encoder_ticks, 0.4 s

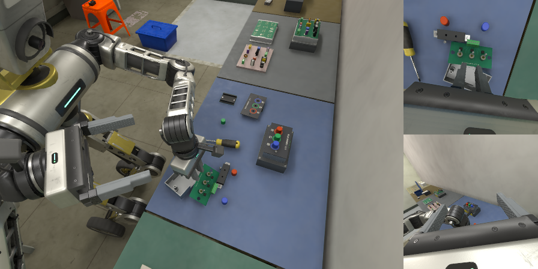R joints 48 51 0 142 -110 73 29, 397 -167 1088, 81 58 -11, 58 -81 1, 110. L joints 75 3 -71 85 -116 102 60, 458 -54 783, 17 -3 -99, -26 -97 -2, 20. Torso joints 233. Base. Camera 561 -324 1382, -17 56 -81, 97 23 -4
2599,2631,2052,3664,791,2877,2382,110,2903,2083,1236,3011,724,3204,2727,20,233,0,0,2048

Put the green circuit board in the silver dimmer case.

2597,2631,2053,3664,792,2876,2381,110,2944,2040,1211,2884,771,3192,2708,20,234,0,0,2048
